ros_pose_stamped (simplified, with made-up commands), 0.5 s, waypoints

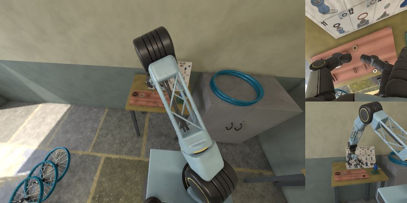R 769 261 87, 16 -8 -98, -43 -90 0, 22, tips 0 -24 158, 30 125 157, 0 22 160, -30 124 158. Camera 15 210 867, 60 5 -79, 8 -100 0
pose: {position: {x: 0.7690, y: 0.2605, z: 0.0870}, orientation: {x: 0.972, y: -0.217, z: 0.085, w: 0.021}}
gripper: {position: 0.0221}
thumb: {thumb_x: 0.0000, thumb_y: -0.0239, thumb_z: 0.1577}
index: {index_x: 0.0303, index_y: 0.1250, index_z: 0.1567}
middle: {middle_x: 0.0000, middle_y: 0.0216, middle_z: 0.1602}
ring: {ring_x: -0.0303, ring_y: 0.1242, ring_z: 0.1575}

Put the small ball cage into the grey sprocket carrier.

pose: {position: {x: 0.7767, y: 0.2608, z: 0.0078}, orientation: {x: 0.975, y: -0.218, z: 0.049, w: 0.008}}
gripper: {position: 0.0222}
thumb: {thumb_x: 0.0000, thumb_y: -0.0236, thumb_z: 0.1577}
index: {index_x: 0.0303, index_y: 0.1250, index_z: 0.1569}
middle: {middle_x: 0.0000, middle_y: 0.0221, middle_z: 0.1606}
ring: {ring_x: -0.0303, ring_y: 0.1244, ring_z: 0.1574}
